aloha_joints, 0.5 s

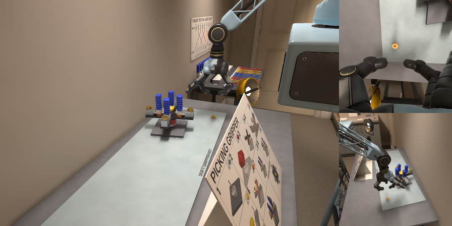R joints 88 69 50 113 -81 46 8, 450 -429 143, 1 1 -100, 100 10 1, 36, tips 0 -30 158, 30 125 157, 0 29 160, -30 124 157. Torso joints 697. Camera 173 515 505, 44 -79 -43, -88 -47 -4
[1.535, 1.199, 0.880, 1.975, -1.421, 0.804, 0.143, 0.23, 0.000, -0.030, 0.158, 0.030, 0.125, 0.157, 0.000, 0.029, 0.160, -0.030, 0.124, 0.157, 0.697]

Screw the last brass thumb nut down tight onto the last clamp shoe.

[1.476, 1.312, 0.776, 1.906, -1.553, 0.736, 0.245, 0.24, 0.000, -0.031, 0.158, 0.030, 0.125, 0.157, 0.000, 0.028, 0.160, -0.030, 0.124, 0.157, 0.698]
